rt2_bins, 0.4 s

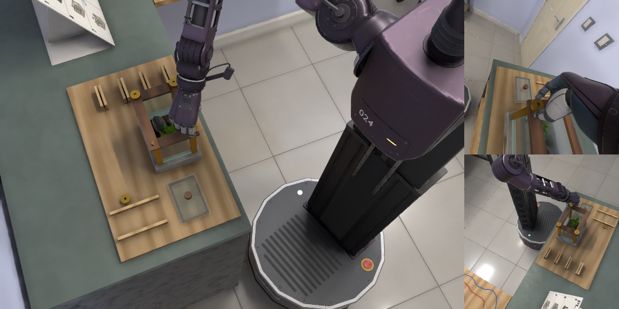R 303 -332 1039, 0 0 -100, 81 58 0, 9, tips 6 23 105, 18 52 106, 6 38 59, -8 34 53, -18 34 48. Base. Camera 592 127 2066, -28 -31 -91, -77 64 2

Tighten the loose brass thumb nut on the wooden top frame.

0 128 128 128 128 128 128 220 128 117 130 126 138 130 128 128 128 128 128 128 128 128 128 128 128 128
